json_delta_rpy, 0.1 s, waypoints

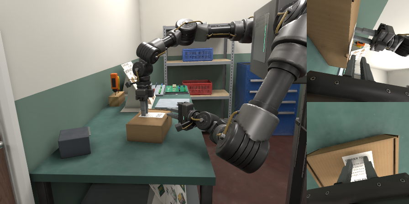R 616 -20 91, 1 0 -100, -2 -100 0, 30. L 489 10 107, 81 -59 0, 0 0 100, 14. Base. Camera 329 951 396, 24 -94 -24, -97 -23 -4

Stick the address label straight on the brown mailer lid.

{"right": {"position": {"x": -1.9, "y": -0.4, "z": -4.0}, "rotation": {"roll": 0.0, "pitch": 0.3, "yaw": -0.5}}, "left": {"position": {"x": -3.6, "y": 67.3, "z": 17.5}, "grip": 0.37}}
